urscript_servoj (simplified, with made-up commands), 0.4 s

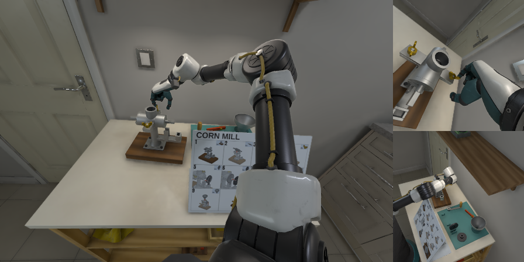R joints -28 127 72 -8 39 108, 579 -454 217, 11 -8 -99, 86 51 5, 27, tips 16 18 124, 15 78 126, 7 43 74, -10 40 66, -22 39 59. Torso joints 260. Base. Head -52 34. Camera 101 -74 549, 45 -65 -62, -78 -62 8
servoj([-0.4877, 2.2109, 1.2632, -0.1441, 0.6869, 1.8845])
rq_move(183)
set_thumb([0.016, 0.018, 0.124])
set_index([0.015, 0.078, 0.126])
set_middle([0.007, 0.043, 0.074])
set_ring([-0.010, 0.040, 0.066])
set_little([-0.022, 0.039, 0.059])
set_torso([0.260])
set_base([0.000, 0.000, 0.0000])
set_head([-0.9009, 0.5987])

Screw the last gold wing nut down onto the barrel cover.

servoj([-0.3969, 2.1329, 1.3135, -0.3007, 0.6986, 1.9620])
rq_move(186)
set_thumb([0.015, 0.018, 0.124])
set_index([0.015, 0.074, 0.125])
set_little([-0.021, 0.039, 0.058])
set_base([0.000, 0.000, -0.0004])
